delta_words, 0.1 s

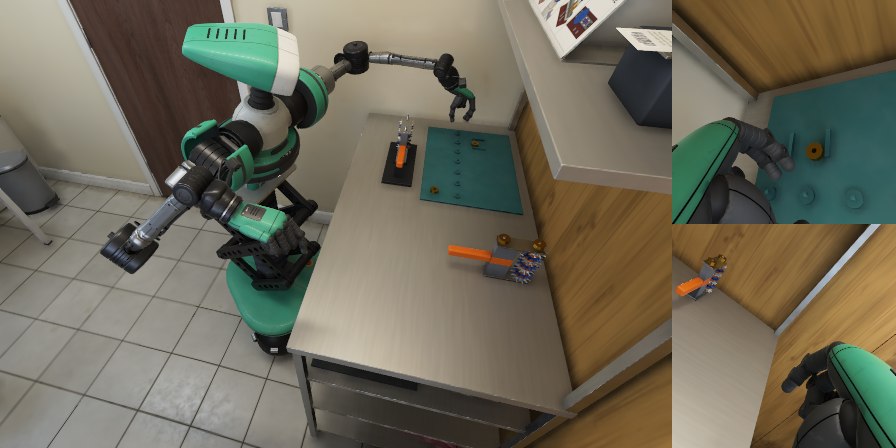R -107 558 475, 30 95 -7, 92 -31 -24, 39, tips 15 10 125, 16 84 126, 7 44 74, -10 40 66, -21 39 59. L 470 672 1228, 0 100 -7, -96 -2 -29, 44, tips 15 -17 124, 24 -76 125, 6 -76 125, -10 -40 66, -21 -39 60. Base. Camera 815, -1 71 70, 100 1 0

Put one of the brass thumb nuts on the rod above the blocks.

R right 0 tipaway 0 open 1i500500500m500500500r500500500l500500500 L right 46 down 31 away 12 tipaway 2 ccw 6 close 9t500495499i500503499m500502500r500500499l500500500 B500500500
